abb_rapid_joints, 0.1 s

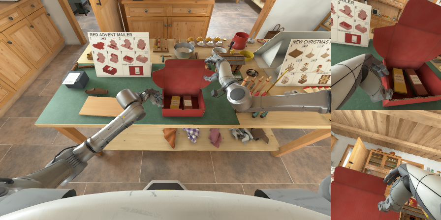R joints 59 71 -94 115 -45 -58 148, 661 -207 1026, 73 36 -58, 65 -12 75, 59, tips 12 13 134, 25 88 136, 7 89 136, -11 89 131. L joints 20 25 -40 112 21 -59 82, 598 23 852, 1 -72 -70, -98 -14 13, 44, tips 14 -20 133, 25 -78 135, 6 -82 134, -12 -82 131. Torso joints 739. Base. Head 0 54. Camera 123 0 1428, 58 0 -81, 0 -100 0
T_ROB_R: MoveAbsJ [59.1,70.6,-94.0,114.9,-45.1,-57.8,148.2], vmax, fine, tool0;
T_ROB_R: g_MoveTo 59.3;
T_ROB_R: Set_thumb [12.4,13.1,134.4];
T_ROB_R: Set_index [24.9,88.1,135.6];
T_ROB_R: Set_middle [6.9,89.1,135.8];
T_ROB_R: Set_ring [-11.5,89.2,131.4];
T_ROB_L: MoveAbsJ [20.5,25.0,-39.7,112.3,21.5,-59.3,81.5], vmax, fine, tool0;
T_ROB_L: g_MoveTo 43.9;
T_ROB_L: Set_thumb [13.7,-20.2,133.0];
T_ROB_L: Set_index [24.9,-78.3,134.8];
T_ROB_L: Set_middle [6.1,-82.2,134.5];
T_ROB_L: Set_ring [-11.8,-82.5,131.3];
Set_torso [739.5];
Set_base [0.0,0.0,0.0];
Set_head [0.0,54.4];

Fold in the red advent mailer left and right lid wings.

T_ROB_R: MoveAbsJ [61.1,74.8,-92.5,112.0,-42.5,-43.0,155.4], vmax, fine, tool0;
T_ROB_R: g_MoveTo 59.9;
T_ROB_R: Set_thumb [12.0,12.8,134.5];
T_ROB_R: Set_index [24.8,88.4,135.6];
T_ROB_R: Set_middle [5.9,88.9,135.7];
T_ROB_R: Set_ring [-11.5,89.1,131.4];
T_ROB_L: MoveAbsJ [19.5,24.1,-40.5,110.4,19.2,-57.2,80.7], vmax, fine, tool0;
T_ROB_L: g_MoveTo 29.0;
T_ROB_L: Set_thumb [13.7,-24.4,133.1];
T_ROB_L: Set_index [24.9,-79.4,134.9];
T_ROB_L: Set_middle [6.8,-80.5,134.9];
T_ROB_L: Set_ring [-11.8,-82.3,131.3];
Set_base [0.1,0.2,0.0];
